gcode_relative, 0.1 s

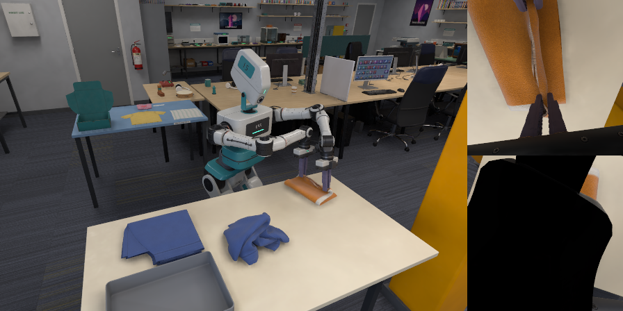R 425 92 810, 11 -7 -99, -15 -99 5, 12. L 593 65 809, 20 -10 -97, 15 99 -7, 10. Base. Camera 1130 -1149 1635, -64 62 -46, 69 72 1

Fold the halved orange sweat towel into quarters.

T1 G91 G1 X0.2 Y2.7 Z-4.3 A-0.4 B0.1 C0.0 S6.3
T2 G91 G1 X0.3 Y3.1 Z-4.0 A-0.4 B0.3 C0.0 S5.2
